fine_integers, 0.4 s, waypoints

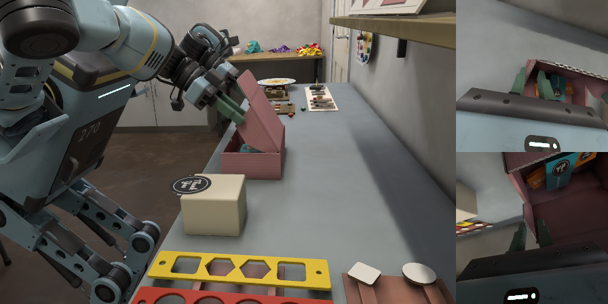R 551 -126 148, 76 -1 -65, 5 100 4, 24. L 555 65 150, 76 3 -65, 6 -100 2, 24. Base. Camera 687 -851 349, -21 91 -36, 98 20 -7
55137,-12571,14810,741,22731,196,2399,55478,6535,14960,-28496,-940,-13070,2418,0,0,0

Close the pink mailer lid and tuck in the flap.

53501,-17841,16442,707,23171,164,2398,49624,4735,13882,-27856,-546,-14456,6986,8,0,0
